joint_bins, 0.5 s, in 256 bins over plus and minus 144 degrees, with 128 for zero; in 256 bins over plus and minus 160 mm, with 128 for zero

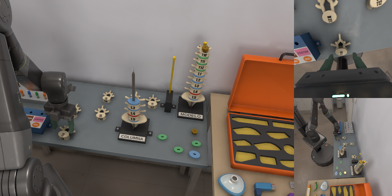R joints -55 37 114 6 38 17, 281 230 64, -13 -8 -99, 55 -84 0, 62. Torso joints 413. Base. Camera 110 -445 903, 47 50 -72, 75 -66 3

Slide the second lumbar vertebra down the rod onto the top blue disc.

127 129 128 128 128 129 144 128 128 128 128
